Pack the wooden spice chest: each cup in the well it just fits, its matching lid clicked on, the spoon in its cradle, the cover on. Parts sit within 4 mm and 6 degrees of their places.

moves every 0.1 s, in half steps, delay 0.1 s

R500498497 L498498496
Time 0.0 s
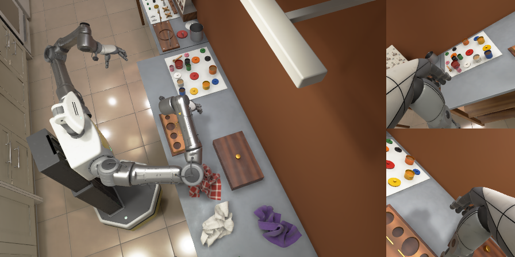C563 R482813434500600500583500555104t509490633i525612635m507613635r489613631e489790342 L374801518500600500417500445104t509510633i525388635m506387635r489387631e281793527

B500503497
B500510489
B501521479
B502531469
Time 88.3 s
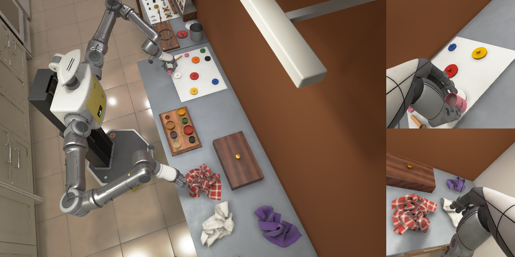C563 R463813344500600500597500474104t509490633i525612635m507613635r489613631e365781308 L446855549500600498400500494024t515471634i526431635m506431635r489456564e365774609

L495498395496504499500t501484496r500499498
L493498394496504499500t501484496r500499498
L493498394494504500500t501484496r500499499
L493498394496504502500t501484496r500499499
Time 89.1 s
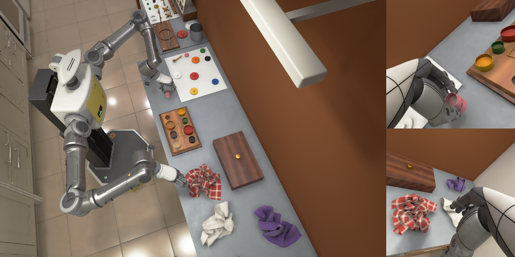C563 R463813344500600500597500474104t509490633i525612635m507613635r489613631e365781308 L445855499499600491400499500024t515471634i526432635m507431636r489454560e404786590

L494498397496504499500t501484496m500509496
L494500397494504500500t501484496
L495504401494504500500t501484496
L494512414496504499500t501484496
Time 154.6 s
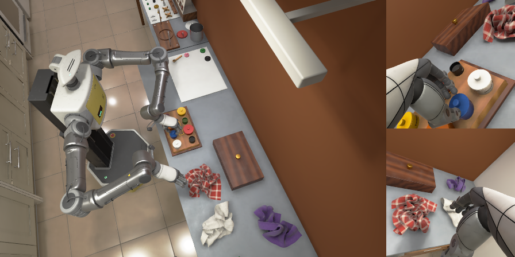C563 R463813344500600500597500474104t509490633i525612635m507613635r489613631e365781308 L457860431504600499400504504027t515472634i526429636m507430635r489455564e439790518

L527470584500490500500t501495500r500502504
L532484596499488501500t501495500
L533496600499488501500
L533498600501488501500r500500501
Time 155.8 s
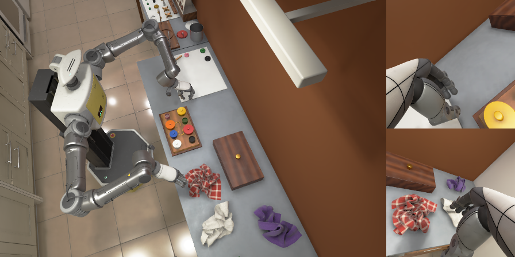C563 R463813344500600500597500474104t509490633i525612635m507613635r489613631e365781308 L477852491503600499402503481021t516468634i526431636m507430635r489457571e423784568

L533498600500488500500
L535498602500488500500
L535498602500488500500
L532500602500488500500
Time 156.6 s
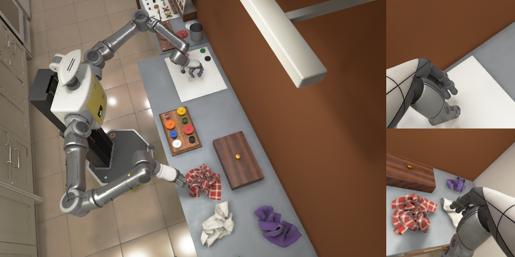C563 R463813344500600500597500474104t509490633i525612635m507613635r489613631e365781308 L493852535501600500407501463021t516468634i526431636m507430635r489457571e407783587

L533498600501490499500
L533500600500488500500
L533498600500488500500
L533498600500488500500
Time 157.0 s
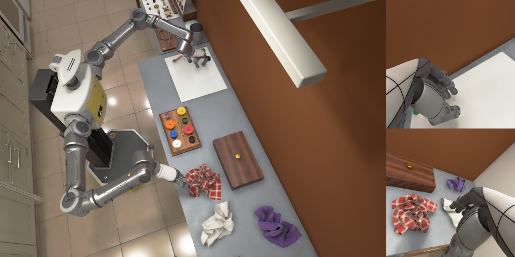C563 R463813344500600500597500474104t509490633i525612635m507613635r489613631e365781308 L500852557500600500410500456021t516468634i526431636m507430635r489457571e403784591

L533500600501488499500
L534500599501488499500
L531508591501488499500
L523524575501490499500
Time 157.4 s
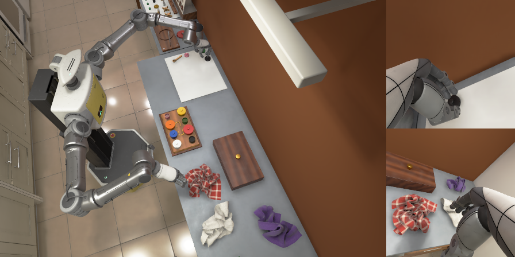C563 R463813344500600500597500474104t509490633i525612635m507613635r489613631e365781308 L508852580500600500415499448021t516468634i526431636m507430635r489457571e403786591

L515536552501494499500
L507542525
L502534507
hold
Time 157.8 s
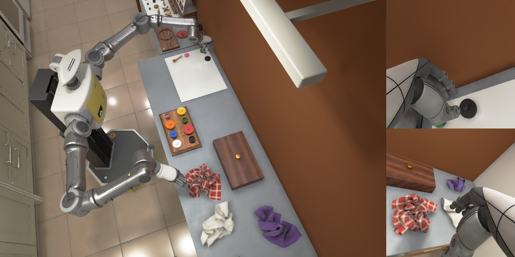C563 R463813345500600500597500474104t509490633i525612635m507613635r489613631e365781308 L512859592499600500417499444021t516468634i526431636m507430635r489457571e406792590

hold
L497498500
hold
L499508499
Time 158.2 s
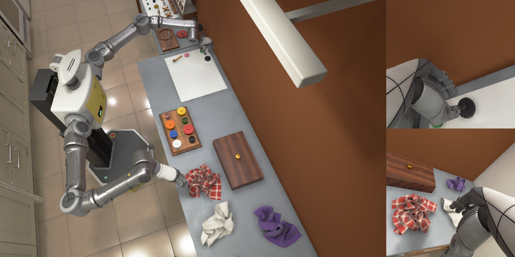C563 R463813344500600500597500474104t509490633i525612635m507613635r489613631e365781308 L512861592500600500417500444021t516468634i526431636m507430635r489457571e406793590

L500522494
L500532494
L498536496
L497534497
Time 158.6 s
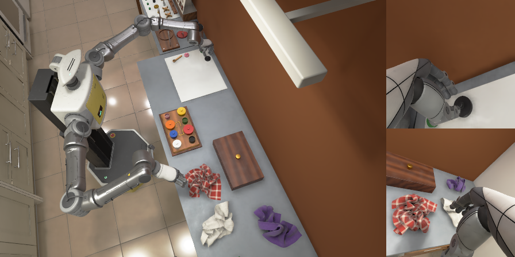C563 R463813344500600500597500474104t509490633i525612635m507613635r489613631e365781308 L513865592500600500417500444021t516468634i526431636m507430635r489457571e407795589

L496526499
L497514500
hold
hold
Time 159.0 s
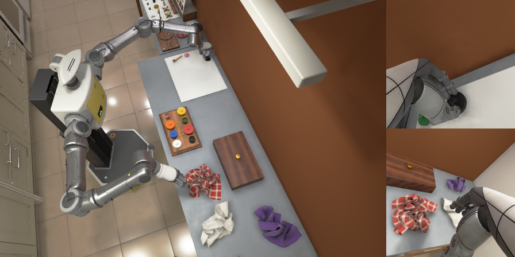C563 R463813345500600500597500474104t509490633i525612635m507613635r489613631e365781308 L513871591500600500417500444021t516468634i526431635m507430635r489457571e407798588

hold
L497500500500498500500i500502500m500501500
Lt501496500i500505500m500504500
L497500500500498500500
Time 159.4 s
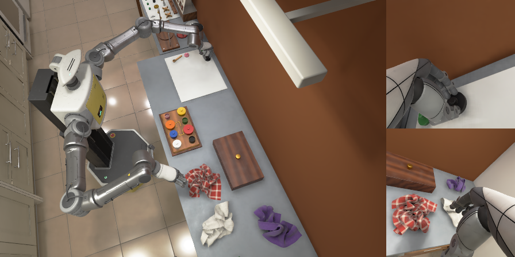C563 R463813344500600500597500474104t509490633i525612635m507613635r489613631e365781308 L513871591500600500418500443021t516468634i526431636m507431635r489457571e407798588

Li500506499m500504500
Lt500497500i500506499m500504500
Lt500501500i500506500m500504500
Lt500502500m500504500
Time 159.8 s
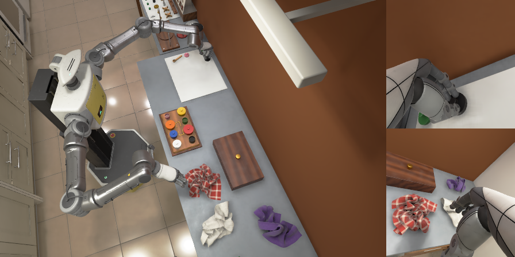C563 R463813344500600500597500474104t509490633i525612635m507613635r489613631e365781308 L513871591500600500418500442012t516464634i526438635m507435635r489457571e407798588

Lm500505500
Li500499499m500505500
L497496500i500498500m500505500
L497476500t500497499i499502499m500501499
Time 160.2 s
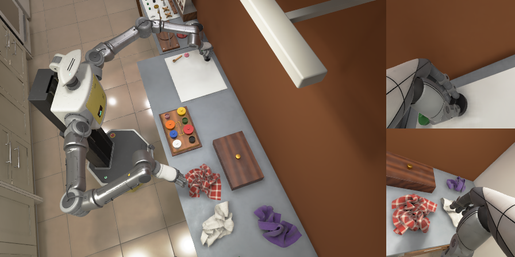C563 R463813344500600500597500474104t509490633i525612635m507613635r489613631e365781308 L513871591500600500418500442010t516466634i526440635m507441635r489457571e407798588

L499448499500502500500t501491498i499506499m499502498r500500498
L495420490t501491498r500500497
L493408478500502500500t500493499r500500497
L489428444497506500500t500493499r500500497
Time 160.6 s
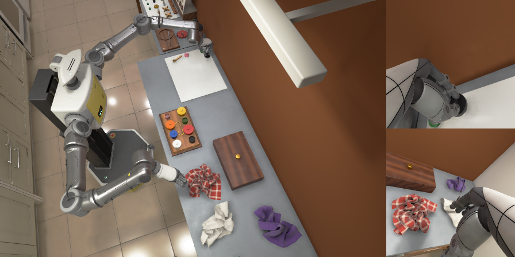C563 R463813345500600500597500474104t509490633i525612635m507613635r489613631e365781308 L512859590500600500418501443007t516464634i526442635m506441635r489457569e406793589

L483458412494512500500t500492498i498505498m500503499r500500497
L481482399497512500500t500490497i498506498m500504498r500500497
L479494395497512500500t500489496i498507497r500500497
L479498392494512500500t500488496m500504498r500499497e516494485
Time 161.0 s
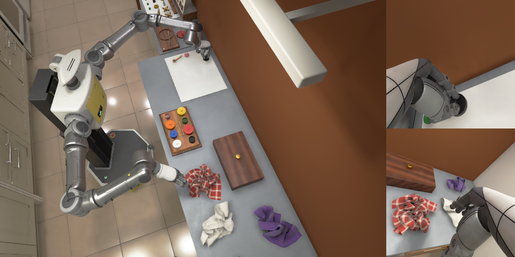C563 R463813344500600500597500474104t509490633i525612635m507613635r489613631e365781308 L509851571501600498414500450006t516464634i525442636m506442634r489457566e405786590

L479498392494512500500t500488496i498508497r500499497e520492481
L478498393494512500500t500488496r500499497
L478500393494512500500t500488496
L479498395496512499500t500488496r500499498
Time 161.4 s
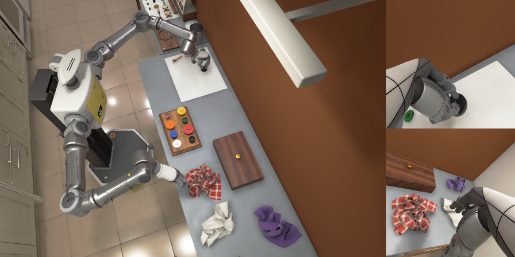C563 R463813344500600500597500474104t509490633i525612635m507613635r489613631e365781308 L505851547501600495409499458006t516464634i525442635m506442634r489455562e408785587

L479498395497512500500t500489497
L479498395497512500500t500489497r500498499
L479498395494512500500t500489497
L481500393494514500500t499488497
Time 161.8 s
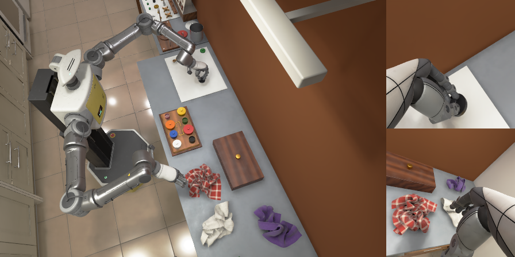C563 R463813344500600500597500474104t509490633i525612635m507613635r489613631e365781308 L502851526502600493406499465006t516464634i525442635m506442634r489454560e414785581

L479500395496512499500t499488497
L479498395496512499500t499488496
L479496395496512499500t499488496m500503499
L480498398496512499500t499488496
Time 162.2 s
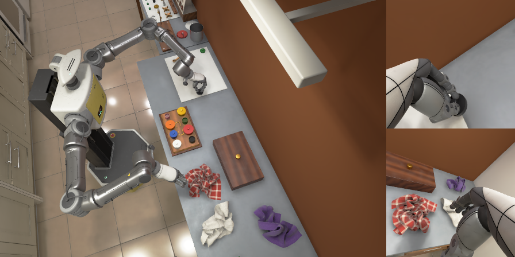C563 R463813344500600500597500474104t509490633i525612635m507613635r489613631e365781308 L498851499501599489403498475006t516464634i525442635m506442634r489453560e421786572

L478498396496512499500t499489496
L479498395496512499500t499489496
L479498395496512499500t498493498i499506498m500502500
L480498398494512497500t498493498m500501499
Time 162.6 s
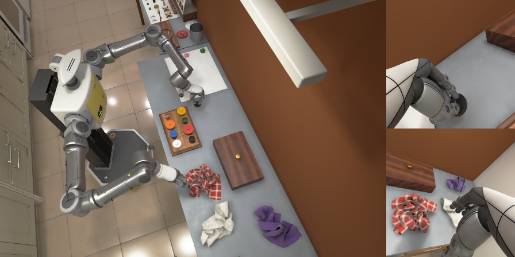C563 R463813344500600500597500474104t509490633i525612635m507613635r489613631e365781308 L494851476501599487401499484006t516464634i525442635m506442635r489453560e429787559

L480498398494512497500t498493498
L478498396496512499500t498492498
L478498396496512499500t498492498
L481498396496512499500t498492498
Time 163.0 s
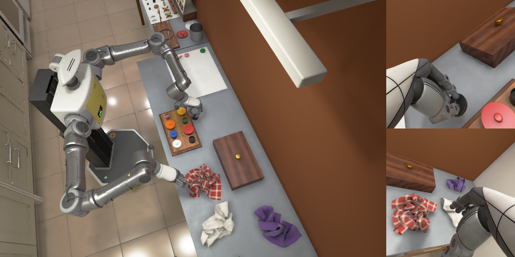C563 R463813344500600500597500474104t509490633i525612635m507613635r489613631e365781308 L490851452500599484400499493006t516464634i525442636m506441634r489453560e435789544

L480500398496512499500t498492497i499507497
L480504403494512497500t498490497m500503499
L480510412494512497500t498489496i498508497
L487524443t498488496
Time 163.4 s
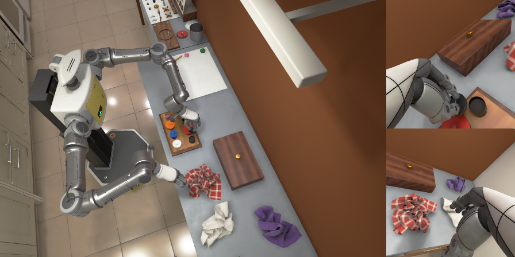C563 R463813344500600500597500474104t509490633i525612635m507613635r489613631e365781308 L486852430499598481400500503006t516464634i526443635m507441635r489453560e438791526

L493532472t498487496i498508497m500504499
L495522493t498488497i498509497
Lt497492498i498507497m500502499
L499498504t497492498
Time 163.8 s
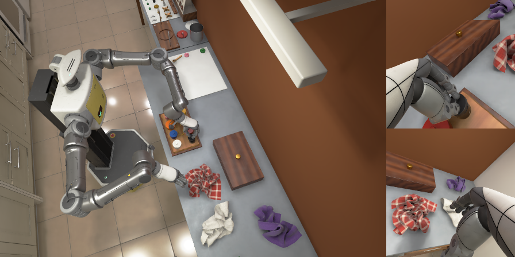C563 R464813344500600500597500474104t509490633i525612635m507613635r489613631e365781308 L485857423499598480400500504006t516464634i526443635m507442635r489453560e439794519

Lt497492497m500502499
L499500501499500499500t497491498
L500506506497500494500t497491497
L502510510492498490500t497491498m500501500
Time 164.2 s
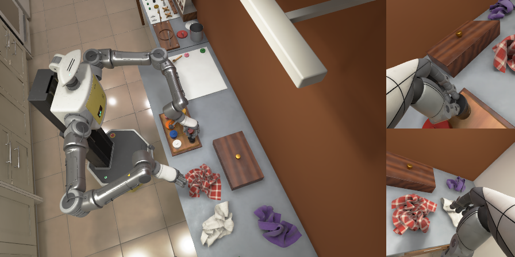C563 R463813344500600500597500474104t509490633i525612635m507613635r489613631e365781308 L485858423500598479400501504006t516465634i525443635m507442635r489453560e438794519

L499508507t497491497
L497506500t497491497
L497504497t497491497m500502499
L497504497t497491497
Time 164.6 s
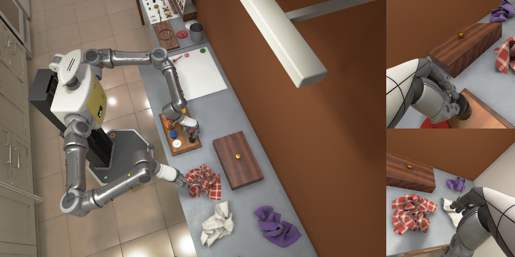C563 R463813344500600500597500474104t509490633i525612635m507613635r489613631e365781308 L486860424504597476400505504006t516464634i525442635m507441635r489453560e438796521

L496500496507500498500t497491497
L497498494515500498500t497491498
L498498490523500499500t497490497
L497502489525500499500t497491498
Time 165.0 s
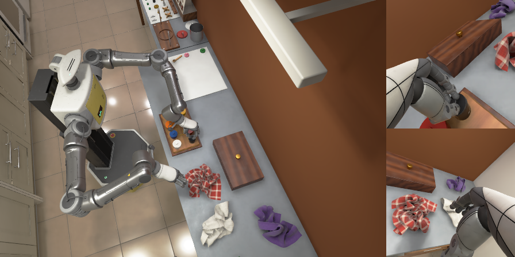C563 R463813344500600500597500474104t509490633i525612635m507613635r489613631e365781308 L486860423504599484400505504006t516464634i525442635m507442635r489453560e439795517

L497502494521500498500t497490497
L497504500511500499500t497491497
L499506504t497491497
L497510506t497491497
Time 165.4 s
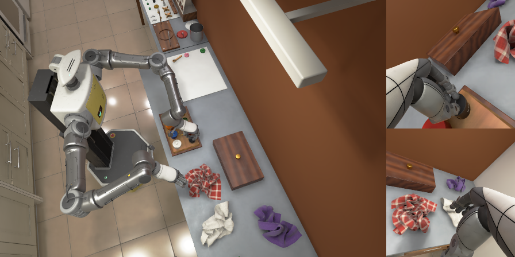C563 R463813344500600500597500474104t509490633i525612635m507613635r489613631e365781308 L486861421504600496400505505006t516464634i525442635m507442635r489453560e438792509

L499514504t497489497i498508497
L497516503t497488496m500503499
L497516503t497487496i498509497
Lt497488497
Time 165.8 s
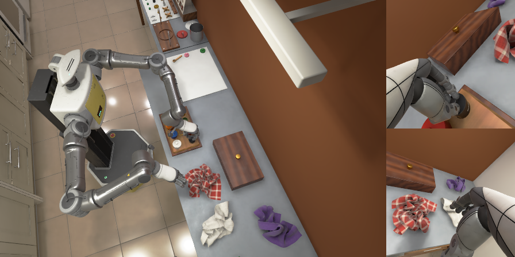C563 R463813344500600500597500474104t509490633i525612635m507613635r489613631e365781308 L485862422504600496400505505006t516464633i525442635m507441635r489453560e438793509

L500506503t497488497
L499498504501500499500t501487496i498507497m499506497
L497498503t501487496
L497498503t501486496
Lt501488497m500504498
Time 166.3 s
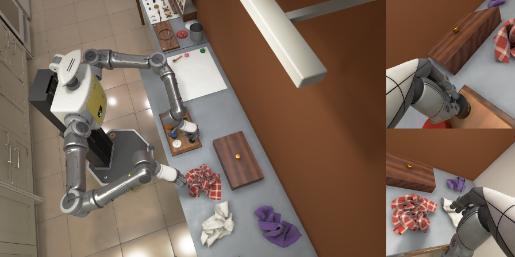C563 R464813344500600500597500474104t509490633i525612635m507613635r489613631e365781308 L486862422505600497400505505006t516464634i525442635m507442635r489453560e438792508

Lt501490497i499506498
Lt500494498i499504499m500502499
Lt500498499i500501499m500501499
L497498503500498500500t500501500i499500500m499500500
Li500499500
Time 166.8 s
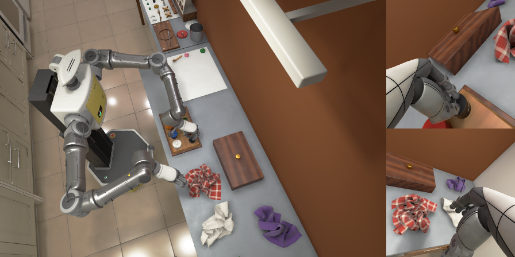C563 R463813344500600500597500474104t509490633i525612635m507613635r489613631e365781308 L486862422505600497400505505007t516464634i526442636m507441635r489453560e438792509

L499498501t500501500m500499500
Lt500501500i500499500m500499500
Lt500503500i500497500m500496500
Lt499506500i500491499m500491500r500501503
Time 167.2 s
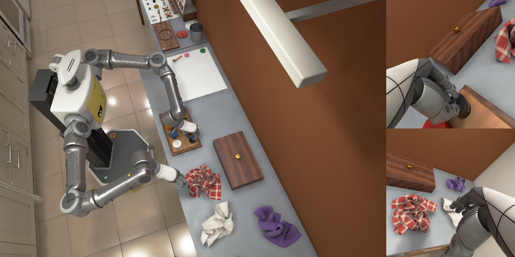C563 R463813344500600500597500474104t509490633i525612635m507613635r489613631e365781308 L486862422505600497400505504009t516466634i526440636m506440635r489453560e438792508

L497494503t499507500i500491499r500501506
L497476503t499506500i500493500
L498456509500502500500t500501500r500501506
L502450540500498500500t500498500r500502505
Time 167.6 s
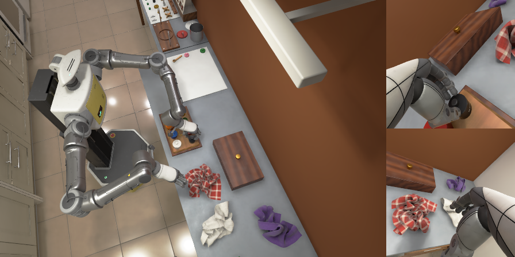C563 R463813344500600500597500474104t509490633i525612635m507613635r489613631e365781308 L486860422505600497400505504025t515472634i526431635m506432635r489454565e438791509

L505458575500494500500t501496500r500502504
L509476597499492501500t501496500r500501503e501494579
L511492604500490503500
L509500606500488503500
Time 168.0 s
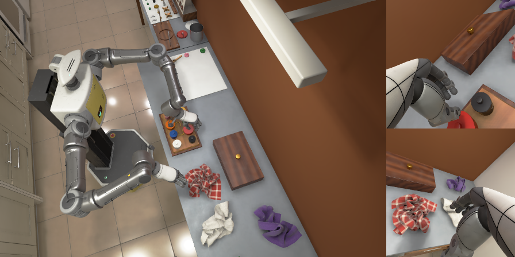C563 R463813344500600500597500474104t509490633i525612635m507613635r489613631e365781308 L487851435505600497400505501022t515469634i526430635m506431635r489456570e438786522

L509500606501490501500
L508498607501490501500
L508498607501490501500
L509498606500490503500
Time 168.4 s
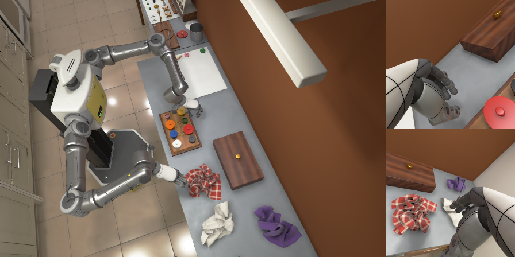C563 R463813344500600500597500474104t509490633i525612635m507613635r489613631e365781308 L489851458505600497400504493021t516468634i526430635m506431635r489456571e435784541

L509500606500488503500
L509498606501488501500
L508498604501490501500
L508498604501490501500
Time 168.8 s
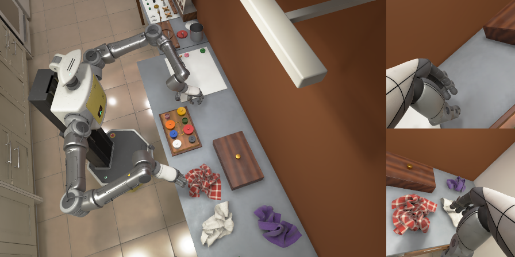C563 R463813344500600500597500474104t509490633i525612635m507613635r489613631e365781308 L491851481504600498401503484021t516468634i526430635m506431635r489456571e429783558

L509498606501490501500
L509498606501490501500
L509500606500490500500
L509500606500490500500
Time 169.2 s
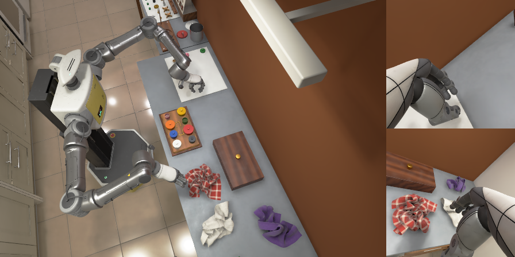C563 R463813344500600500597500474104t509490633i525612635m507613635r489613631e365781308 L493851502503600499402503478021t516468634i526430635m506431635r489456571e421782572

L509498606500490503500
L508498604500488503500
L508498604500488500500
L509500606500490500500
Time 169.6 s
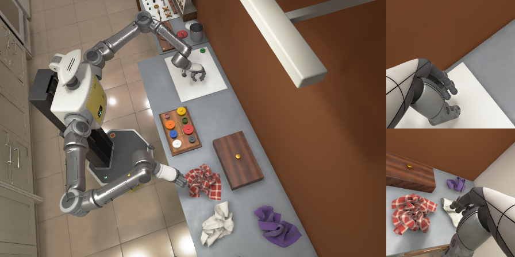C563 R463813344500600500597500474104t509490633i525612635m507613635r489613631e365781308 L496851527502600499405501469021t516468634i526430635m506431635r489456571e412781583

L509498606500490500500
L508498604500490500500
L508498604501490501500
L509498606501490501500
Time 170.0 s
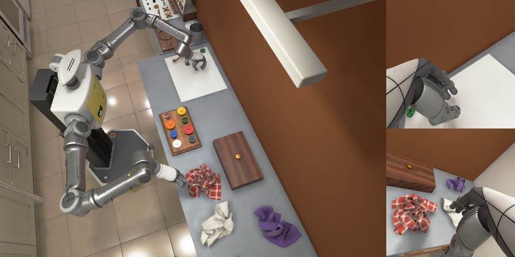C563 R463813344500600500597500474104t509490633i525612635m507613635r489613631e365781308 L498852550501600499407501462021t516468634i526430635m506431635r489456571e403781591

L509498606500488500500
L509498603501490499500
L508498604501490499500
L508500604500490500500
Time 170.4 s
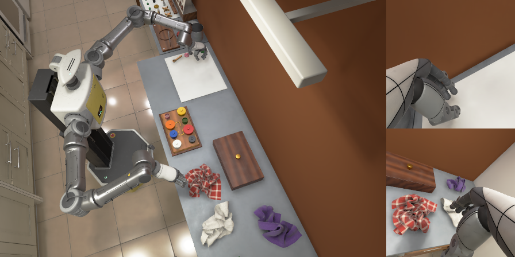C563 R463813344500600500597500474104t509490633i525612635m507613635r489613631e365781308 L500851573500600499411500455021t516468634i526430635m506431635r489456571e397782596

L508498604500490500500
L508500602501488499500
L509502600501488499500
L507516585501492501500
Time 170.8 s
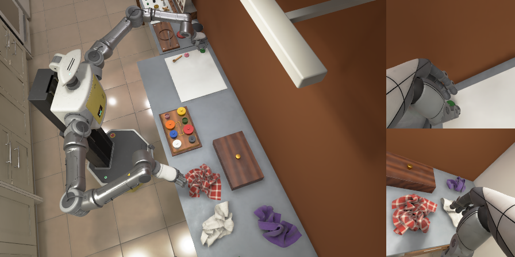C563 R463813345500600500597500474104t509490633i525612635m507613635r489613631e365781308 L502852597500600499415500448021t516468634i526430635m506431635r489456571e395784597

L505532566503494500500
L502542540501496499500
L501540514
L497524503
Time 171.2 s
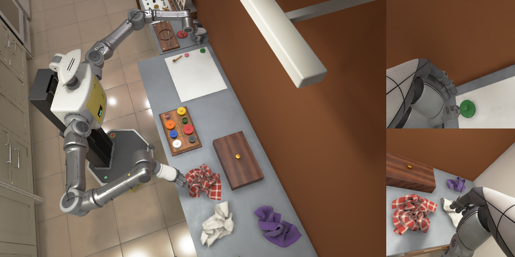C563 R463813345500600500597500474104t509490633i525612635m507613635r489613631e365781308 L503858611499600499417499444021t516468634i526430635m506431635r489456571e397790597

hold
hold
L497498497
hold
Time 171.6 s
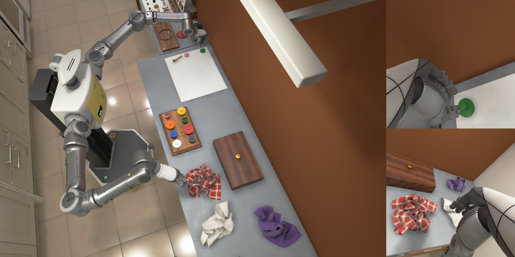C563 R463813345500600500597500474104t509490633i525612635m507613635r489613631e365781308 L503861612500600500417500444021t516468634i526430635m506431635r489456571e397791597

hold
L497498497
L498498496
hold
hold
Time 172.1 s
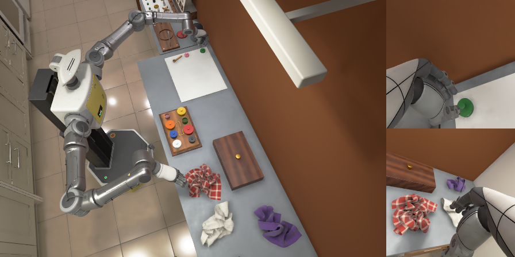C563 R463813345500600500597500474104t509490633i525612635m507613635r489613631e365781308 L503861611500600500417500444021t516468634i526430635m506431635r489456571e397791597

hold
L497514497
L497528497
L499536499
L499534499
